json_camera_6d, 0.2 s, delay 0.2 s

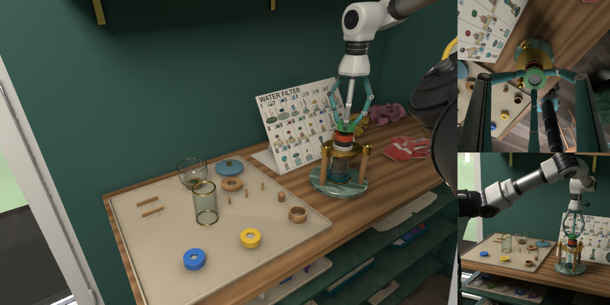R 362 -94 876, 5 89 46, 60 34 -72, 48, tips 0 -27 199, 27 16 199, -28 17 199. Base. Camera 575, -6 -88 -47
{"arm": {"position": [0.362, -0.094, 0.876], "rotation": [0.796, -0.315, 0.518, 0.604, 0.341, -0.720], "gripper": 0.048, "thumb": [0.000, -0.027, 0.199], "index": [0.027, 0.016, 0.199], "middle": [-0.028, 0.017, 0.199]}, "base": [0.000, 0.000, 0.000]}

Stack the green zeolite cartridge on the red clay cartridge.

{"arm": {"position": [0.365, -0.086, 0.883], "rotation": [0.795, -0.324, 0.513, 0.604, 0.341, -0.720], "gripper": 0.033, "thumb": [0.000, -0.021, 0.198], "index": [0.010, 0.010, 0.195], "middle": [-0.011, 0.012, 0.195]}, "base": [0.000, 0.000, 0.000]}
